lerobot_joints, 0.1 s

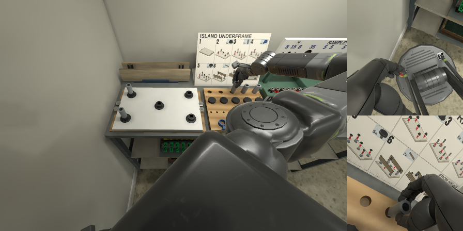R joints 72 119 -101 97 66 -31 49, 189 -724 918, 0 0 -100, 63 -78 0, 21, tips 15 27 124, 24 62 126, 6 64 125, -10 40 63, -21 39 57. L joints -34 10 -4 140 22 -102 28, 101 145 789, -61 -35 -71, -75 -2 66, 96, tips 15 12 123, 21 -106 124, 4 -106 125, -13 -107 122, -28 -104 102. Torso joints 334. Base. Head -46 54. Camera 45 -56 1416, 40 -42 -81, -72 -69 1
{"right_j1.pos": 72.4, "right_j2.pos": 118.9, "right_j3.pos": -101.4, "right_j4.pos": 96.6, "right_j5.pos": 65.6, "right_j6.pos": -31.4, "right_j7.pos": 48.5, "right_grip.pos": 22, "right_thumb_x.pos": 14.5, "right_thumb_y.pos": 26.7, "right_thumb_z.pos": 124.3, "right_index_x.pos": 24.2, "right_index_y.pos": 61.9, "right_index_z.pos": 125.8, "right_middle_x.pos": 6.0, "right_middle_y.pos": 63.5, "right_middle_z.pos": 124.9, "right_ring_x.pos": -9.7, "right_ring_y.pos": 40.0, "right_ring_z.pos": 63.5, "right_little_x.pos": -20.9, "right_little_y.pos": 39.3, "right_little_z.pos": 56.8, "left_j1.pos": -34.3, "left_j2.pos": 10.0, "left_j3.pos": -3.7, "left_j4.pos": 139.8, "left_j5.pos": 22.4, "left_j6.pos": -102.4, "left_j7.pos": 28.2, "left_grip.pos": 100, "left_thumb_x.pos": 15.1, "left_thumb_y.pos": 12.0, "left_thumb_z.pos": 123.1, "left_index_x.pos": 21.1, "left_index_y.pos": -105.7, "left_index_z.pos": 124.2, "left_middle_x.pos": 4.0, "left_middle_y.pos": -106.2, "left_middle_z.pos": 125.3, "left_ring_x.pos": -12.5, "left_ring_y.pos": -106.9, "left_ring_z.pos": 121.5, "left_little_x.pos": -28.1, "left_little_y.pos": -104.4, "left_little_z.pos": 102.2, "t1.pos": 334.3, "forward.pos": 0.0, "left.pos": 0.0, "turn_left.pos": 0.0, "pan.pos": -46.0, "tilt.pos": 54.0}

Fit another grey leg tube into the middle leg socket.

{"right_j1.pos": 71.8, "right_j2.pos": 119.9, "right_j3.pos": -98.3, "right_j4.pos": 99.3, "right_j5.pos": 65.4, "right_j6.pos": -34.3, "right_j7.pos": 49.3, "right_grip.pos": 7, "right_thumb_x.pos": 15.8, "right_thumb_y.pos": 35.6, "right_thumb_z.pos": 122.6, "right_index_x.pos": 23.2, "right_index_y.pos": 56.3, "right_index_z.pos": 124.0, "right_middle_x.pos": 6.0, "right_middle_y.pos": 60.9, "right_middle_z.pos": 123.7, "right_ring_x.pos": -9.7, "right_ring_y.pos": 40.0, "right_ring_z.pos": 60.5, "right_little_x.pos": -20.9, "right_little_y.pos": 39.3, "right_little_z.pos": 54.8, "left_j1.pos": -34.3, "left_j2.pos": 10.0, "left_j3.pos": -3.7, "left_j4.pos": 139.8, "left_j5.pos": 22.4, "left_j6.pos": -102.4, "left_j7.pos": 28.2, "left_grip.pos": 100, "left_thumb_x.pos": 15.1, "left_thumb_y.pos": 12.0, "left_thumb_z.pos": 123.1, "left_index_x.pos": 21.1, "left_index_y.pos": -105.7, "left_index_z.pos": 124.2, "left_middle_x.pos": 4.0, "left_middle_y.pos": -106.2, "left_middle_z.pos": 125.3, "left_ring_x.pos": -12.5, "left_ring_y.pos": -106.9, "left_ring_z.pos": 121.5, "left_little_x.pos": -28.1, "left_little_y.pos": -104.4, "left_little_z.pos": 102.2, "t1.pos": 334.3, "forward.pos": 0.0, "left.pos": 0.0, "turn_left.pos": 0.0, "pan.pos": -45.9, "tilt.pos": 53.8}
